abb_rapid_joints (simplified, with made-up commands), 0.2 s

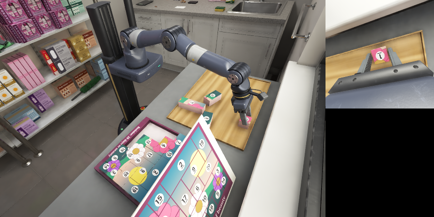R joints 12 83 12 5 65 -13, 814 -139 53, 34 0 -94, 0 -100 0, 49. Torso joints 556. Base. Camera 845 -746 653, -46 56 -69, 83 56 -10
MoveAbsJ [11.6,83.0,12.5,4.5,64.8,-12.9], v10, fine, tool0;
g_MoveTo 48.8;
Set_torso [556.5];
Set_base [0.0,0.0,0.0];

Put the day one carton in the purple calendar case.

MoveAbsJ [11.6,83.1,12.6,4.5,64.5,-13.0], v20, fine, tool0;
Set_base [0.1,0.0,0.0];
